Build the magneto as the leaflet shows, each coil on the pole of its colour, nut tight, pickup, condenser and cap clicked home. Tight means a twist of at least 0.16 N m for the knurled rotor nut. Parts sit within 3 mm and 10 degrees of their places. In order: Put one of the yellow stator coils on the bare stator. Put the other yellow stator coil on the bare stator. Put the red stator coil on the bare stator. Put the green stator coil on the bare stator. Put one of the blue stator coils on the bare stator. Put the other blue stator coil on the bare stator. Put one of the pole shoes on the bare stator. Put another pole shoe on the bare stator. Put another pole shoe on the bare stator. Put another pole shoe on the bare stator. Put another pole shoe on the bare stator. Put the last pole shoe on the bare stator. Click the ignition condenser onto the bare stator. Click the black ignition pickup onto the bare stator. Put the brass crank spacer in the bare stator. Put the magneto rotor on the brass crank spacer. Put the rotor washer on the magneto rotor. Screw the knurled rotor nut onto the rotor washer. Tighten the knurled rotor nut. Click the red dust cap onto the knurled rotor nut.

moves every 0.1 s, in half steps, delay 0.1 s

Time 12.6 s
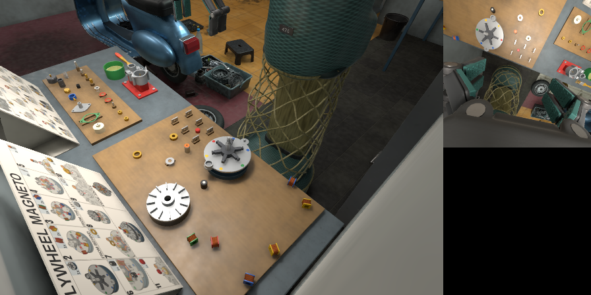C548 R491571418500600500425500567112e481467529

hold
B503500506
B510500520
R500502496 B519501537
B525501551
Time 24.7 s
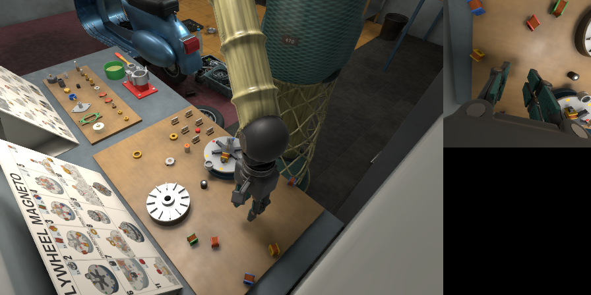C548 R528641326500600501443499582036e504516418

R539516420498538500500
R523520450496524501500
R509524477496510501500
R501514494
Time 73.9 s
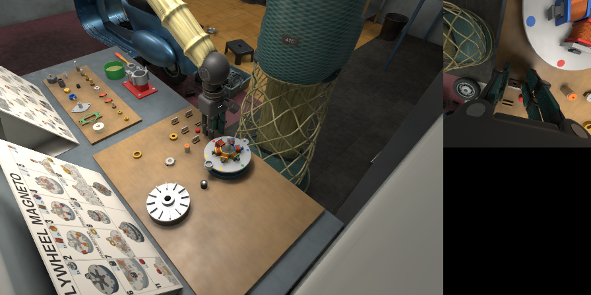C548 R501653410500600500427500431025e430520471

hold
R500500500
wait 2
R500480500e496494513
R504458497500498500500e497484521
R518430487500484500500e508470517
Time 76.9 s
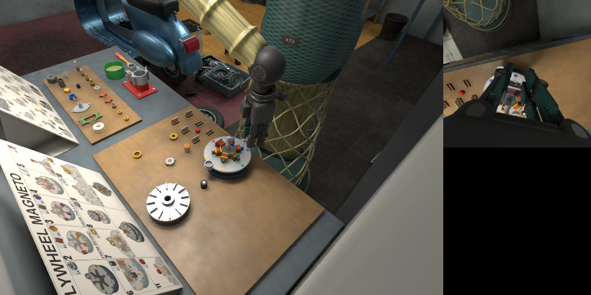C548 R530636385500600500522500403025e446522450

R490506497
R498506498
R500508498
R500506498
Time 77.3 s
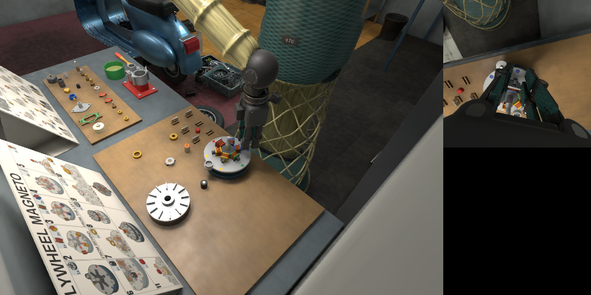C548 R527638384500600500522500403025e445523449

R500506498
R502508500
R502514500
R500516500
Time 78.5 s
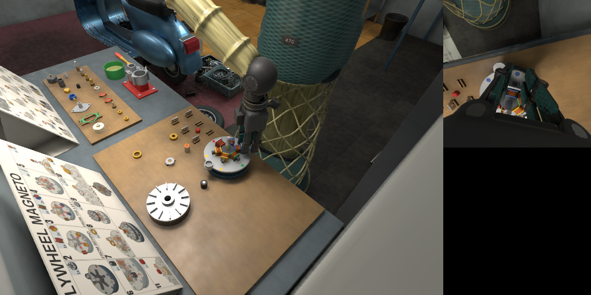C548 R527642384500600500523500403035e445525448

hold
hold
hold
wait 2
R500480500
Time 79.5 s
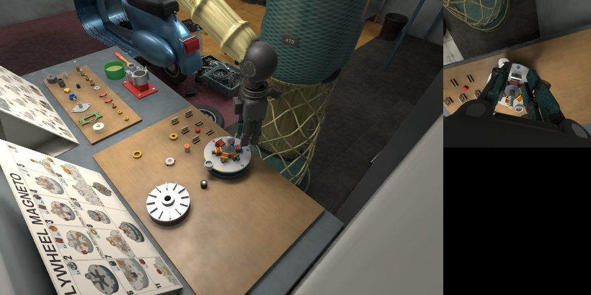C548 R524628385500600499514499401032e443517456

R404474538502576500500e454472585
R387498544502588500500e450482590
R387510544502590500500e454486587
R399530541500582500500e460498572
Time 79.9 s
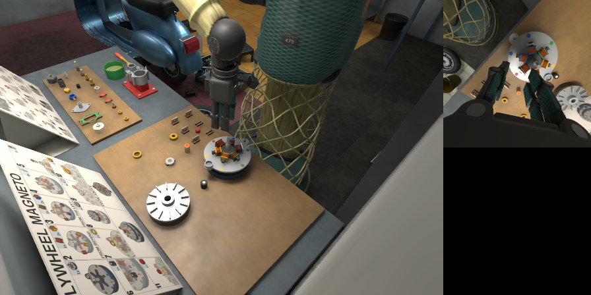C548 R499626395501600500447500415040e433513476

R414554534500570502500e468512547
R447576522502542502500e481526507
R479588507502516502500e492532475
R496570499500504502500e501528467
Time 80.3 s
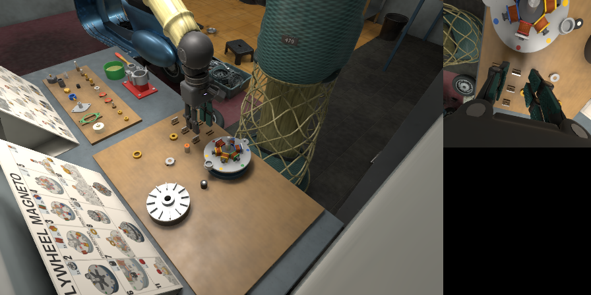C548 R490641399501600500427501432040e428518479

R502542500e503518477
R502518502
hold
hold
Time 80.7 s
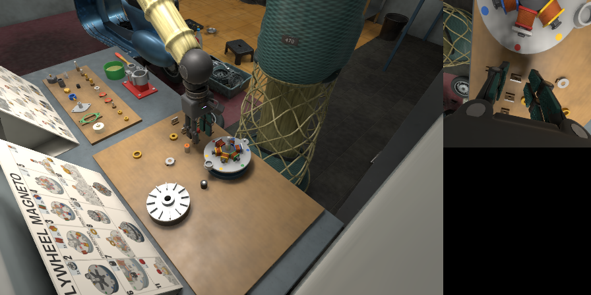C548 R490647399500600500427500432040e428520476

hold
hold
hold
R500514498
R502528498
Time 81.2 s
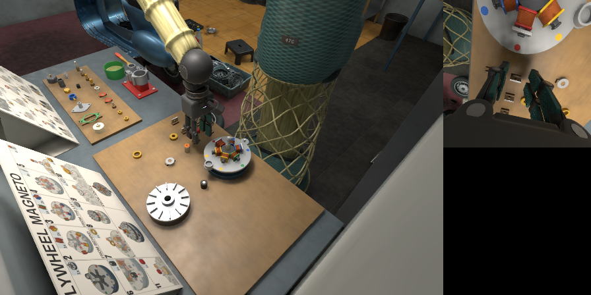C548 R490647399500600500427500432040e428521476

R502532498
R500526500
R500514500
R502504500
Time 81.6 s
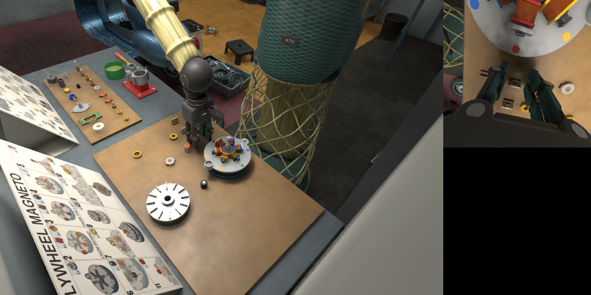C548 R490653399500600500427500432040e428523473

hold
R502500502500500500460
hold
R500500500
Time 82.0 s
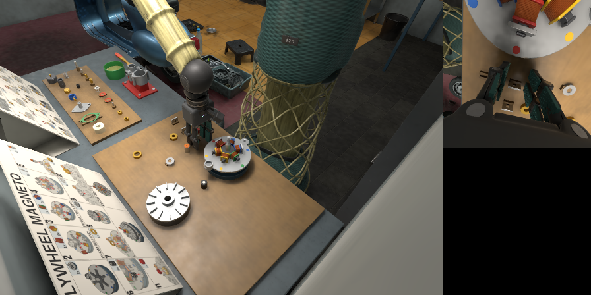C548 R490653399500600500427500432026e428523473

hold
hold
hold
R500482500e495496511
R502460498e497486519
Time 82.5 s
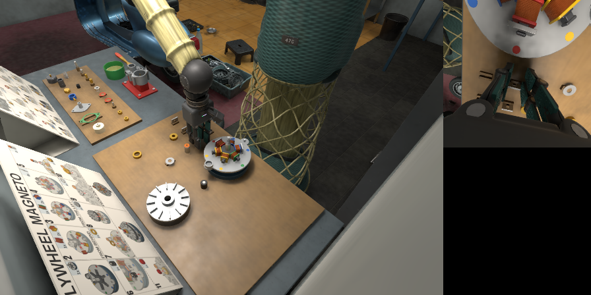C548 R490653399500600500427500432025e428523473

R509430493e505468523
R520408485e513458520
R540406468e526458498
R555416450e538462472
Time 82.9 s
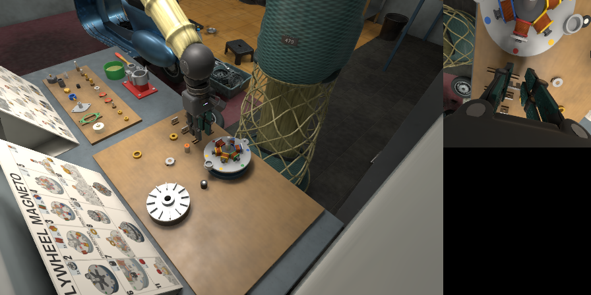C548 R493637397500600499427500432025e431515477

R568436438e549472449
R577450430e555478436
R581458428e559484431
R583464428e561490431
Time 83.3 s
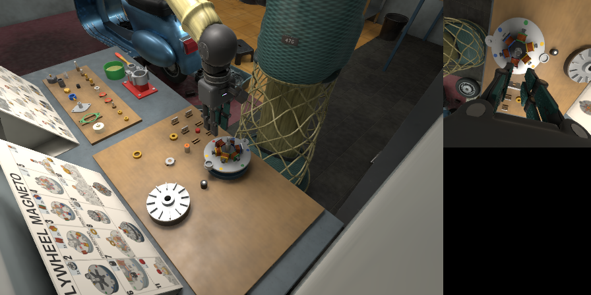C548 R507623383500600500427500432025e443509463

R581488430e562502426
R574518435e560514425
R550550454e542528438
R525570478e522534454
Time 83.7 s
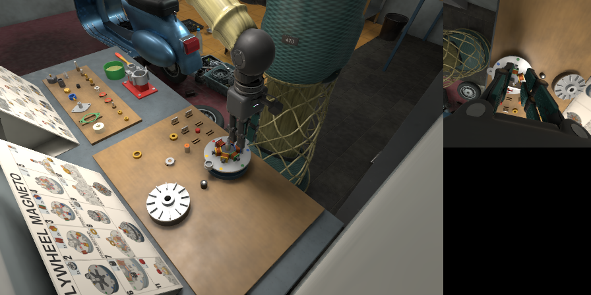C548 R524623368500600501427500432025e455512448

R507562493e506528473
R500540500e500518486
R498522502
R500512502
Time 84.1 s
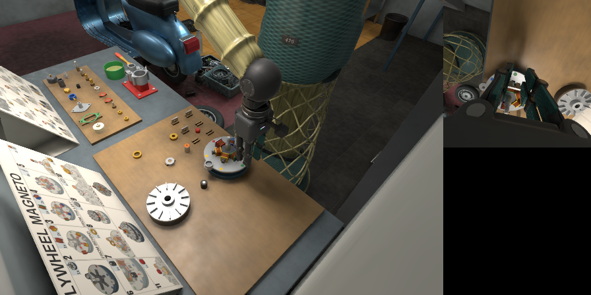C548 R525634366500600500427500432025e456516443

hold
R500502500
hold
hold
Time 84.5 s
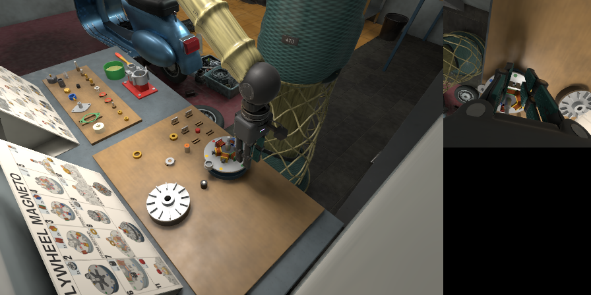C548 R525635366500600500427500432025e456517443

hold
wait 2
R492504511
R484508518
R486508516
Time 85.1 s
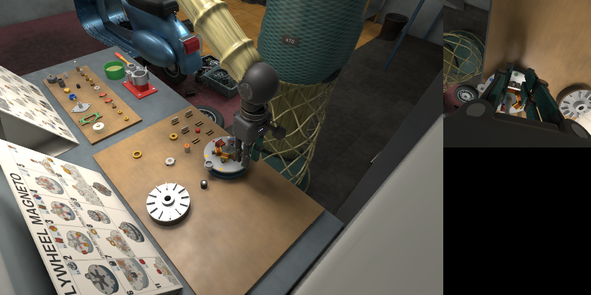C548 R524636368500600500427500432025e455516444

R493508509
R499508504
R500508500
R500506498
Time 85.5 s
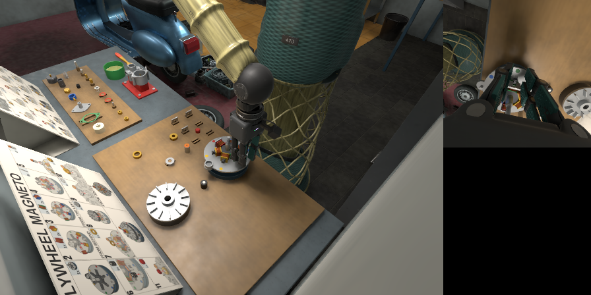C548 R523638369500600500427500432025e454517445

R498506498
R500510500
R500514502e497510496
R500516502e499512494
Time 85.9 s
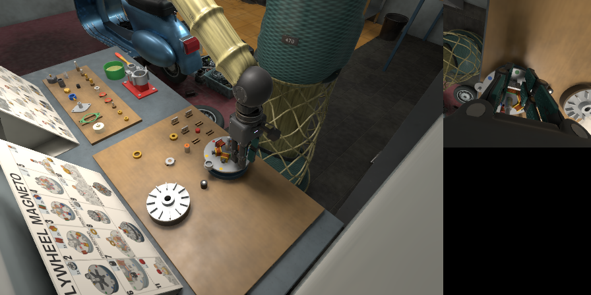C548 R523640369500600500427500432025e454518444

R500514500e501508494
R500508500e501504496
hold
hold
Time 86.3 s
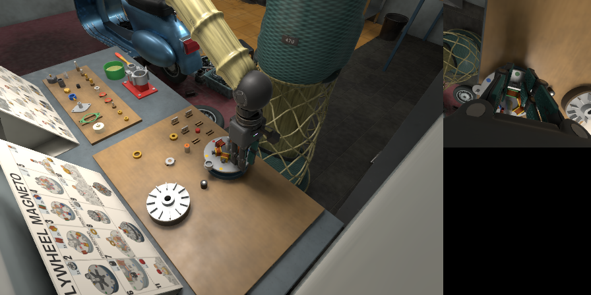C548 R523642369500600500427500432025e454519443

R500502500500500500510
R500502500500500500507
hold
hold
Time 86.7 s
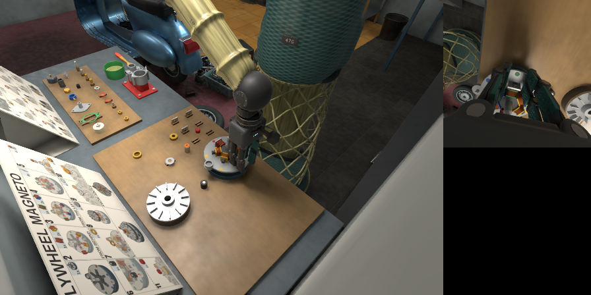C548 R523642369500600500427500432032e454519443

hold
hold
R500478500
R500452502
R500418502e492464531
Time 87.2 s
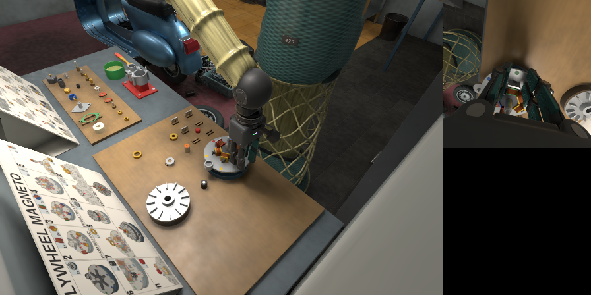C548 R523637369500600500427500432032e454516445

R495400509500500500508e486458544
R466422531e466464561
R438464559e446478576
R420504574e435496580
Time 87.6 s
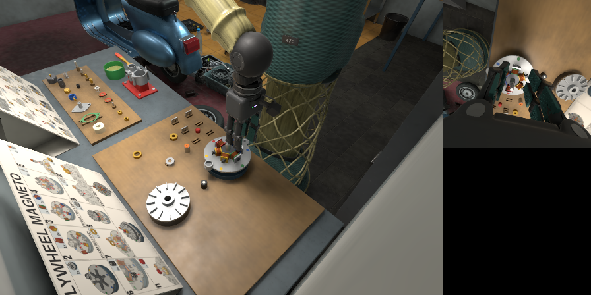C548 R514622378500600499427499432040e447509458

R415530581e432510578
R415542581e434516578
R417544581e439518579
R417542581e441522581
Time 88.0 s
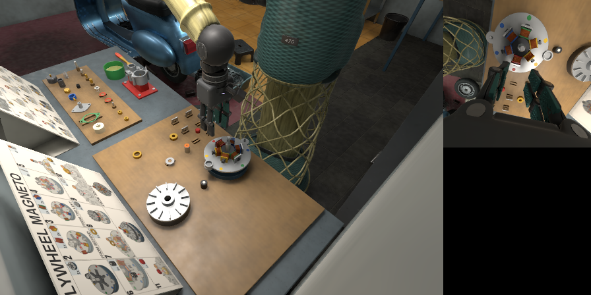C548 R498630394500600499427500432040e433512476

R415540581e442524587
R415540581e444528591
R416540581e448530592
R422538576e456532589
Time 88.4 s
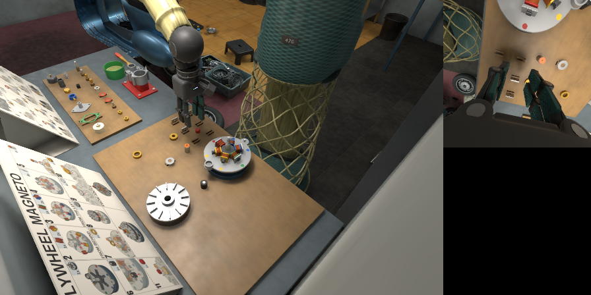C548 R477639414501600499427500432040e421518497

R433536566e465530578
R458534542e478524544
R482528517e491514509
R496518503
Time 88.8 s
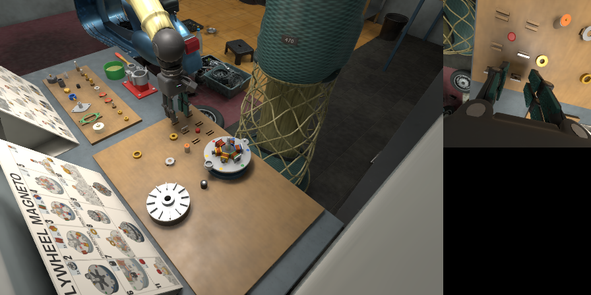C548 R470646422500600500427500432040e415524508

hold
hold
hold
hold
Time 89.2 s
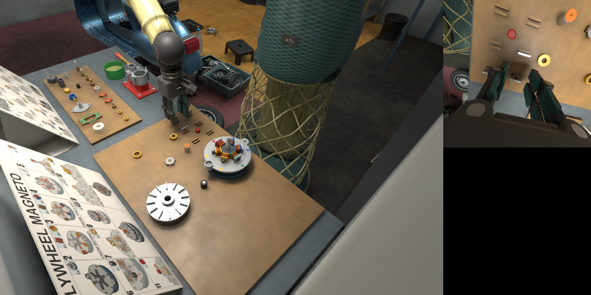C548 R469646422500600500427500432040e415524507

hold
hold
R502498500
hold
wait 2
